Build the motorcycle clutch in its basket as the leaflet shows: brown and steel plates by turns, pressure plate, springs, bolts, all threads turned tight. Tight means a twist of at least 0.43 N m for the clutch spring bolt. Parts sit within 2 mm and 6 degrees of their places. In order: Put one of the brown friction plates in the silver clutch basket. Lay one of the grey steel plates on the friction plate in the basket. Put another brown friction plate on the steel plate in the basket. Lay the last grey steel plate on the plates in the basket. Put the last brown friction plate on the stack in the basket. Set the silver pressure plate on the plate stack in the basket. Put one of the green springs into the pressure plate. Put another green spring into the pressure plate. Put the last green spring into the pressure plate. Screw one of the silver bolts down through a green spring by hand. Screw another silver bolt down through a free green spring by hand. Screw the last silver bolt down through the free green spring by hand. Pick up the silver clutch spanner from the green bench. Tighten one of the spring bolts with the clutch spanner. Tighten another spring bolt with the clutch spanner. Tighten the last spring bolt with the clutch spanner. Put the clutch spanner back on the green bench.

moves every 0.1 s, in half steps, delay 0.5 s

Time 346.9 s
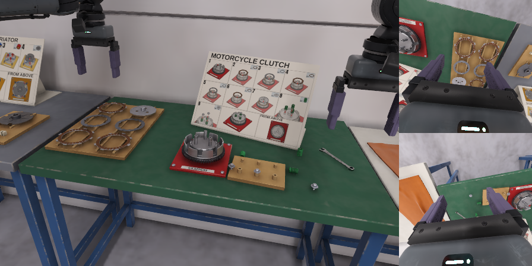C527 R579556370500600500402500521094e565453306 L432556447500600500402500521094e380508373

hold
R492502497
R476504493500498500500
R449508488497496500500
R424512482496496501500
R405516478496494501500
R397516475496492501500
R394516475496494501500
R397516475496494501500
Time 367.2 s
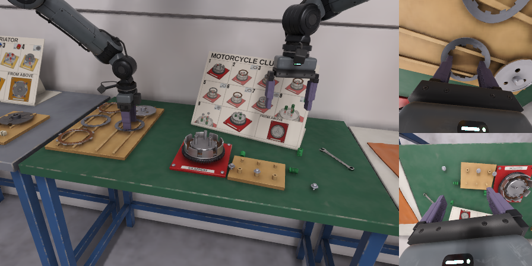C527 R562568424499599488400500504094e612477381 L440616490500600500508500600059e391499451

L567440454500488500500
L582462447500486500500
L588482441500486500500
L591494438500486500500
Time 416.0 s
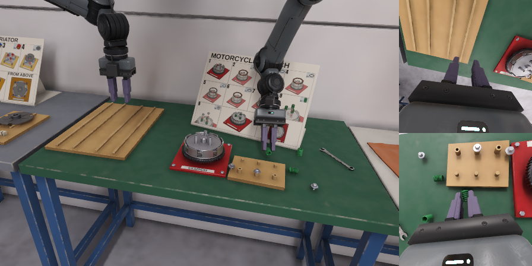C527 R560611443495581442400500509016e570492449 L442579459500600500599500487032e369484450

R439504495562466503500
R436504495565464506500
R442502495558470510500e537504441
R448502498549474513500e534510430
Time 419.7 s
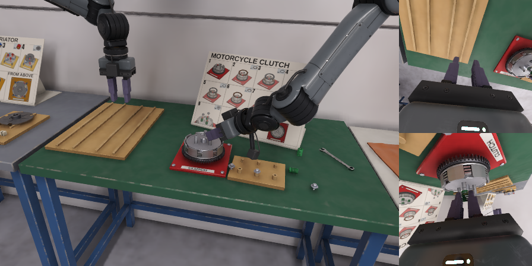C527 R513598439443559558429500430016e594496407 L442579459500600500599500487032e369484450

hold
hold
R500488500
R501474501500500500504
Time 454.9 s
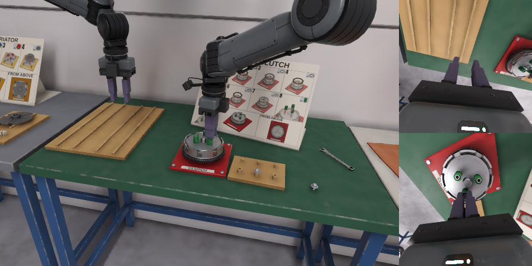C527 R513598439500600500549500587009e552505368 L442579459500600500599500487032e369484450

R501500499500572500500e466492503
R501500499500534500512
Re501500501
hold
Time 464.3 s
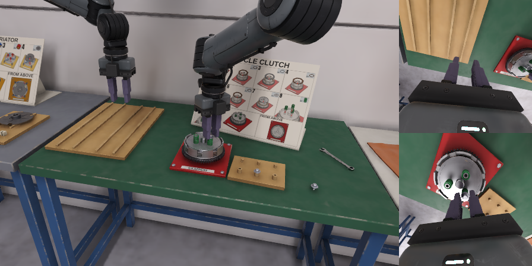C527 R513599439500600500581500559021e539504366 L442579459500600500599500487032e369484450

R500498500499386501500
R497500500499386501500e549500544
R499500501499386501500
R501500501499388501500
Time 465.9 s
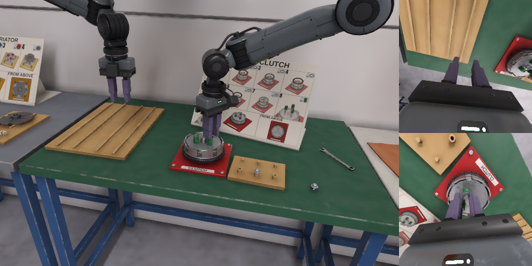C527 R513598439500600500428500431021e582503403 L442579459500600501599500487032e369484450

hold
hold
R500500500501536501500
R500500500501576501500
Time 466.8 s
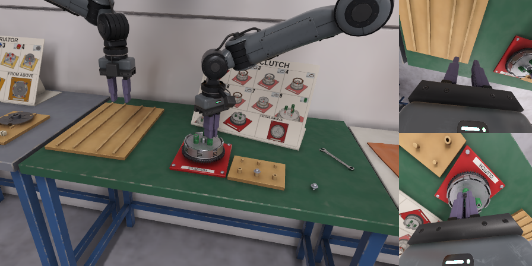C527 R513598439500600501416500446009e582504401 L442579459500600500599500487032e369484450

R500500500500614500500
R500500500500614500500
R501500501500616500500
R500500500501616501500e445498461
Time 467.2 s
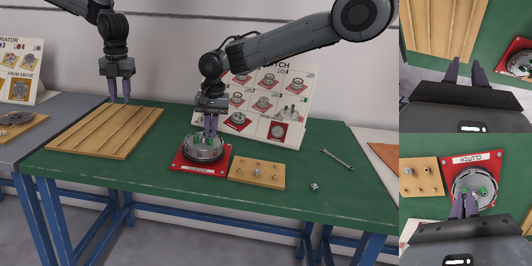C527 R513598439500600500403500526009e575505387 L442579459500600500599500487032e369484450

R500500500501614501500
R501500499499614501500
R501500499499616501500e424494474
R501500499500616500500
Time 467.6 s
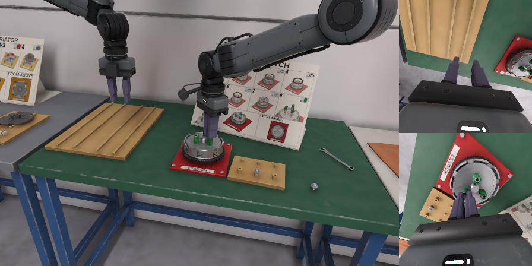C527 R513598439501600500458500591009e566505376 L442579459500600500599500487032e369484450

R500500500500616500500
R500502500500616500500e405484489
R501502499500610500500
R501502499500588500500e429484499
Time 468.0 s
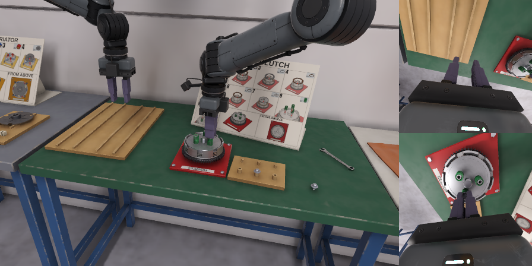C527 R513598439500600500543500590009e552505368 L442579459500600500599500487032e369484450

R501502499500562500500e470494501
R501502499500532500500
hold
hold
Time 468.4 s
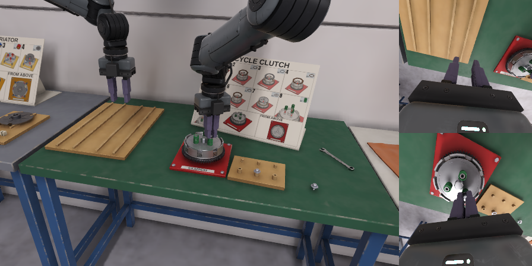C527 R513598439500600500597500525009e533502365 L442579459500600500599500487032e369484450

R501502499499500499515
hold
hold
hold
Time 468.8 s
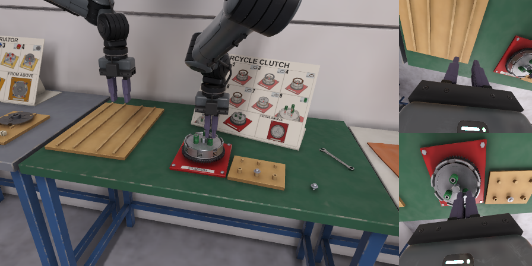C527 R513598439500600500599500486009e523500365 L442579459500600500599500487032e369484450

R499496504
R500488503
R500482500500496500506
R506486494500484500500
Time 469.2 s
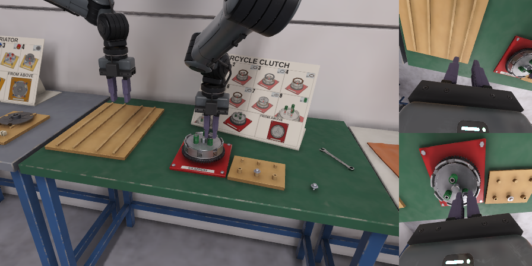C527 R513599439500600500599500486020e523500365 L442579459500600500599500487032e369484450

R514492489500468500500e513496485
R527498482500446500500e534496478
R536500476499424501500e567498471
R544500471500412500500e585496467
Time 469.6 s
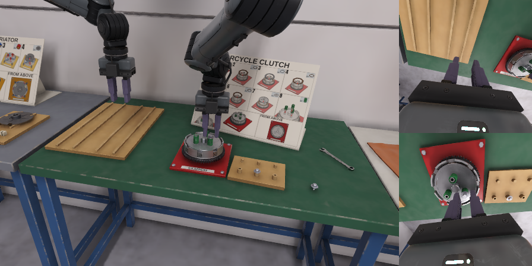C527 R513597439500600500599500486030e524500365 L442579459500600500599500487032e369484450

R543500469501408501500e588490467
R541500468499406501500
R545500469500404500500
R545500469501404501500
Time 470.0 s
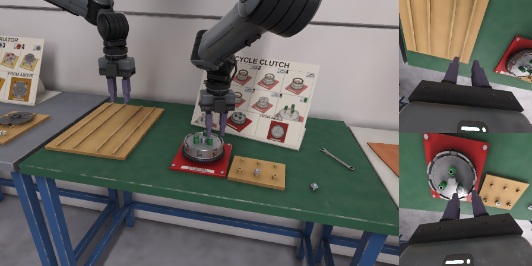C527 R517596436500600500598500519030e529500361 L442579459500600500599500487032e369484450

R544500468499406501500e579478486
R543502469499406501500e583480496
R544508471500408500500e583478505
R543524469500410500500e580482519
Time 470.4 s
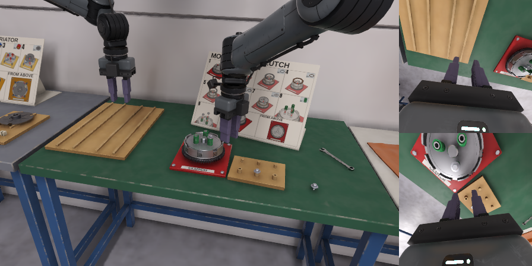C527 R527595429501600500562500579030e548498355 L442579459500600500599500487032e369484450

R540542472499412501500e575490533
R534550478499428501500
R526546483500450500500
R513530490500472500500
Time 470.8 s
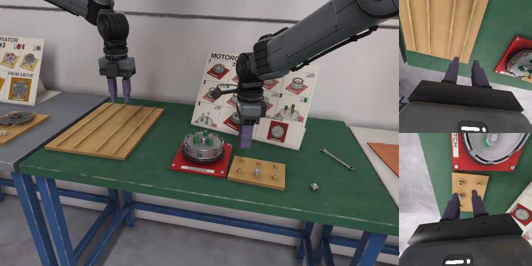C527 R537596422501600500493500600030e567493352 L442579459500600500599500487032e369484450

R503512497
hold
hold
R500500500500500500500
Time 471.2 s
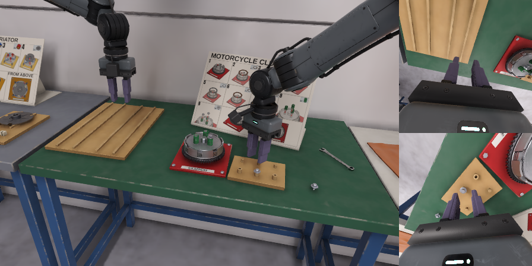C527 R545605416501600500437500578030e582491358 L442579459500600500599500487032e369484450

hold
hold
hold
R501510501500500500485
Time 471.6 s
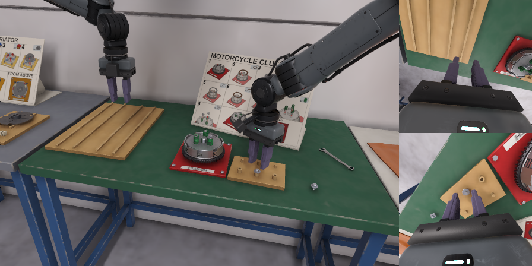C527 R546608415501600500431500573030e584492361 L442579459500600500599500487032e369484450

R501520501
R500524503500498500500
R500520500
R500512500
hold
R501504501
R500508500500500500485
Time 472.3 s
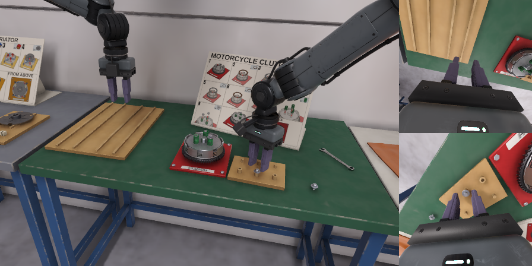C527 R546611416501600500431500572030e583493362 L442579459500600500599500487032e369484450

R500506500
hold
hold
hold
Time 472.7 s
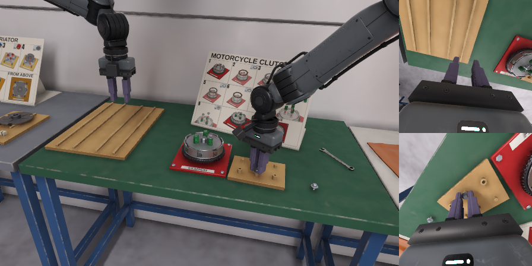C527 R546613416501600500431500572015e582494363 L442579459500600500599500487032e369484450

hold
R500492500
R499474501
R497448503500490500500
R491428506500478500500e538472493
R481426515500456500500e542478512
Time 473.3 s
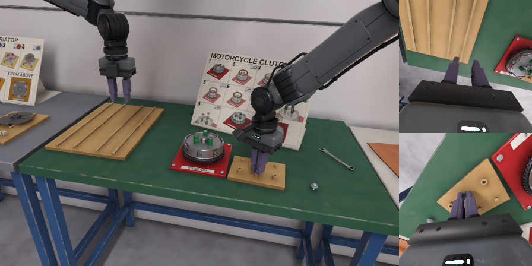C527 R546613416501600500431500572009e582494363 L442579459500600500599500487032e369484450

R473438527499434501500e538492530
R467460532499416501500
R463480534500408500500
R460494534500406500500
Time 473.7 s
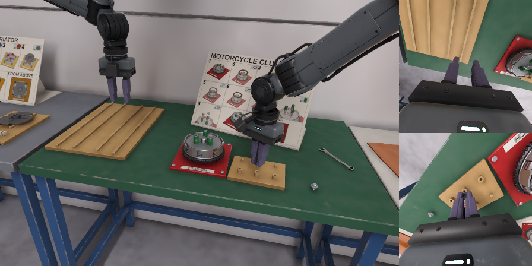C527 R546605416500600500427500568009e584492361 L442579459500600500599500487032e369484450

R462500535500406500500
R462500535500406500500
R462500535499406501500
R462500535497406500500e490520575
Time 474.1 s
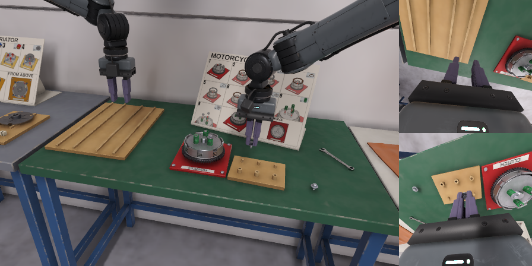C527 R540594422500600500402500521009e593489367 L442579459500600500599500487032e369484450

R463500534499406499500e488518579
R462500535500406500500
R463500534500406500500
R463500534500406500500
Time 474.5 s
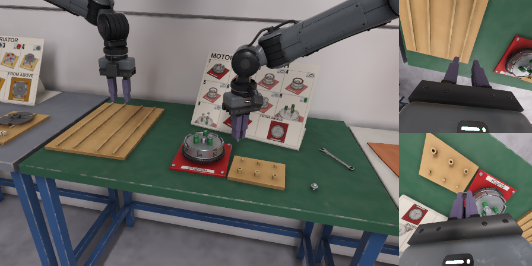C527 R531593430500600501413500450009e594494382 L442579459500600501599500487032e369484450

R462500535500406500500
R462500535500406500500
R463500534499408499500
R469500528499420499500
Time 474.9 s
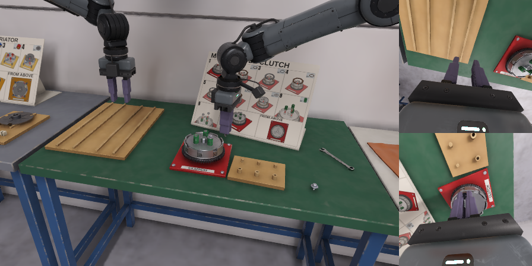C527 R522593438500600500469500405009e591498399 L442579459500600500599500487032e369484450

R474498522499438501500
R486500514499462501500
R493500507500482500500
hold
